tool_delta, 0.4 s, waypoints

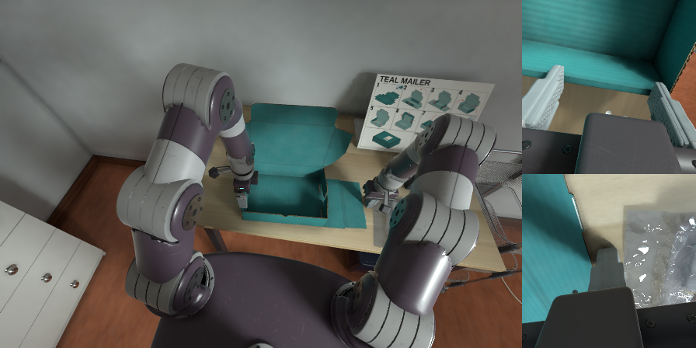R 402 779 385, 0 100 1, 100 0 -10, 0. L -56 703 392, -1 100 0, -9 0 -100, 93. Base. Camera 1531, 0 83 55, 100 0 0

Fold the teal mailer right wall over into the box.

R501486501500500500500 L500500508502500500501 B500500500
